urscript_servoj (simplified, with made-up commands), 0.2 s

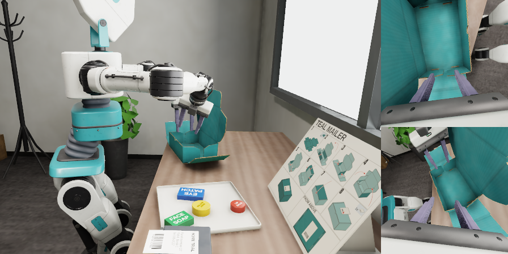R joints 93 59 -97 114 114 -57 -8, 411 -111 942, -1 59 -81, 81 -46 -35, 65. L joints 89 33 -96 98 87 -83 -24, 466 126 868, 2 -1 -100, -100 0 -2, 64. Torso joints 342. Base. Camera 57 -1207 1249, 30 92 -26, 95 -31 1
right: servoj([1.6281, 1.0256, -1.6962, 1.9846, 1.9962, -1.0012, -0.1411])
right: rq_move(125)
left: servoj([1.5473, 0.5694, -1.6717, 1.7091, 1.5257, -1.4481, -0.4237])
left: rq_move(127)
set_torso([0.342])
set_base([0.000, 0.000, 0.0000])

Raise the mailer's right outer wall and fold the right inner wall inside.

right: servoj([1.6204, 1.1148, -1.6719, 1.8976, 2.1102, -1.0828, -0.1043])
left: servoj([1.5279, 0.5582, -1.6820, 1.6744, 1.5270, -1.4392, -0.4499])
left: rq_move(126)
set_torso([0.341])
set_base([0.000, 0.000, -0.0002])
